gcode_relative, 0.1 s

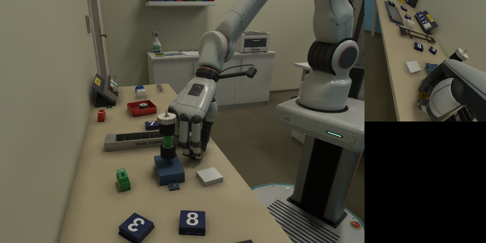R 579 -90 21, 0 0 -100, 95 32 0, 15, tips 22 48 176, 33 85 178, 8 83 178, -14 57 90, -30 56 81. Camera 982 350 366, -57 -72 -40, -78 62 -1

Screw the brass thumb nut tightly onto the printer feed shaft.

G91 G1 X0.4 Y-0.1 Z3.7 A0.0 B0.0 C0.0 S0.6
M100 (ring) 0.0 0.4 -1.2
